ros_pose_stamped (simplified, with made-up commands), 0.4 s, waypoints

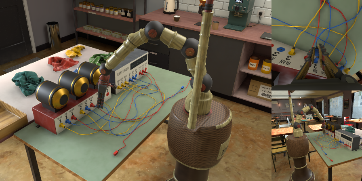R 625 276 102, 14 11 -98, -55 84 1, 13. Base. Camera -507 1333 1135, 53 -68 -51, -78 -62 1
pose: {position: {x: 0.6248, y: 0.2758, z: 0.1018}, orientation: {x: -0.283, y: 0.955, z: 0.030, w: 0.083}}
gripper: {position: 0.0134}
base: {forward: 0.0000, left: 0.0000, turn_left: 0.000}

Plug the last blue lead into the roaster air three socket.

pose: {position: {x: 0.6595, y: 0.1588, z: 0.0922}, orientation: {x: -0.106, y: 0.990, z: 0.008, w: 0.088}}
gripper: {position: 0.0005}
base: {forward: 0.0002, left: 0.0000, turn_left: 0.000}
